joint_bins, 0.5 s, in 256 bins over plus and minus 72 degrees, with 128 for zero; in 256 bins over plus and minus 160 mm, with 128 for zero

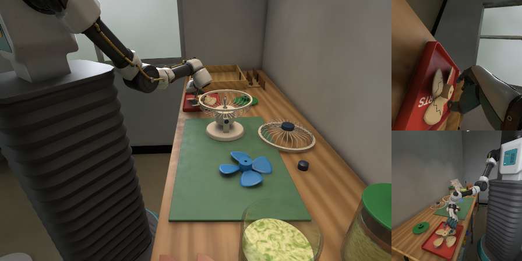R joints 31 -3 58 50 -57 -131, 633 -68 57, 75 11 -65, -15 99 0, 34, tips 15 13 124, 15 81 125, 7 43 74, -10 40 66, -21 39 60. Torso joints 433. Base. Camera -258 -802 490, 66 57 -49, 63 -77 -5

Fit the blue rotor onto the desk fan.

108 130 182 98 122 178 90 128 128 128 128 128 128 128 128 128 128 128 128 128 128 128 128 128 128 128
